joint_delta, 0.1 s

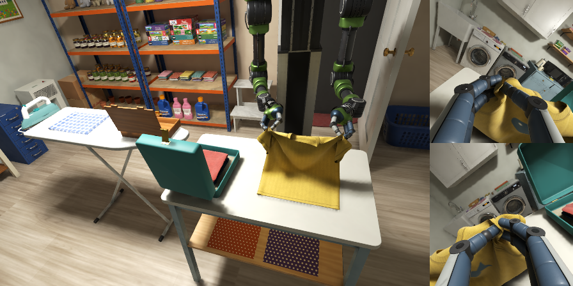R joints -8 -17 113 99 -19 20, 582 -151 231, 98 -14 -17, -20 -87 -44, 0, tips 0 -11 144, 12 3 145, -12 3 145. L joints 0 -9 106 97 -42 29, 621 128 230, 97 -14 -18, -4 -88 48, 0, tips 0 4 144, 12 -8 146, -12 -7 146. Torso joints 665. Base. Camera 1514 -123 846, -78 -23 -58, -20 97 -12

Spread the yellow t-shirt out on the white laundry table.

R504491498510485491500t500529483i500479488m500479487 L502489501506498493500t500472481i500522488m500522488
